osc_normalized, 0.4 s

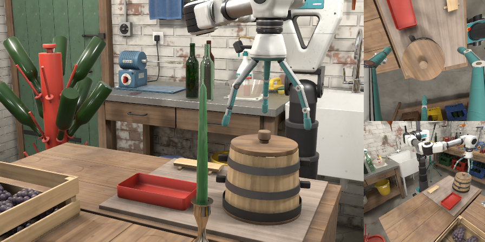R 650 35 1035, 0 0 -100, -73 69 0, 175, tips 0 -105 195, 90 52 195, -91 52 195. Base. Camera 1633 306 1270, -87 -44 -23, -45 89 0

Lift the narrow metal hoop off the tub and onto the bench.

[0.005, 0.000, -0.150, 0.000, 0.000, 0.000, -1.00, 0.000, 0.000, 0.000, 0.000, 0.000, 0.000, 0.000, 0.000, 0.000, 0.000, 0.000, 0.000]
